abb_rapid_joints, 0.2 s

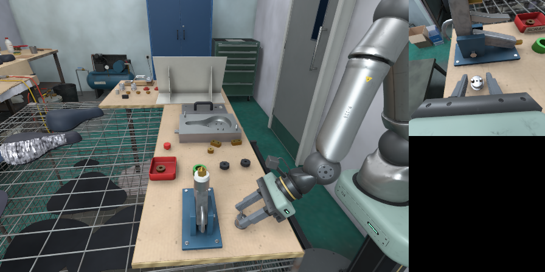R joints 1 23 23 137 -138 34 -28, 531 112 36, 76 -2 -65, -3 -100 0, 42. Torso joints 478. Base. Camera 671 506 494, -8 -87 -49, -100 8 2
MoveAbsJ [0.6,22.6,22.5,136.8,-138.3,34.4,-28.4], vmax, fine, tool0;
g_MoveTo 42.4;
Set_torso [478.4];
Set_base [0.0,0.0,0.0];

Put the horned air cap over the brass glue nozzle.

MoveAbsJ [0.8,25.1,22.9,137.0,-140.5,36.9,-26.6], vmax, fine, tool0;
Set_base [0.0,-0.2,0.0];
